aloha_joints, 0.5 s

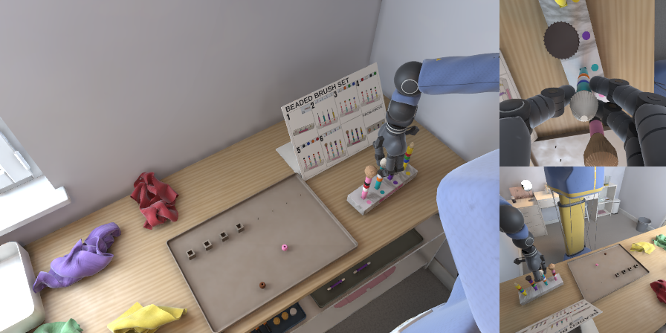R joints 85 82 -109 110 -68 -9 -39, 541 -608 160, 1 1 -100, -91 41 0, 14, tips 0 -20 177, 15 17 178, -15 15 177. Torso joints 880. Base. Camera 133 215 1258, 50 -36 -79, -64 -77 -6
[1.491, 1.425, -1.900, 1.928, -1.183, -0.155, -0.678, 0.09, 0.000, -0.020, 0.177, 0.015, 0.017, 0.178, -0.015, 0.015, 0.177, 0.880, 0.000, 0.000, 0.000]

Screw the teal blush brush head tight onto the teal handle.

[1.468, 1.426, -1.873, 1.929, -1.187, -0.153, -1.615, 0.06, 0.000, -0.014, 0.177, 0.015, 0.016, 0.179, -0.015, 0.016, 0.178, 0.880, 0.000, 0.000, 0.000]
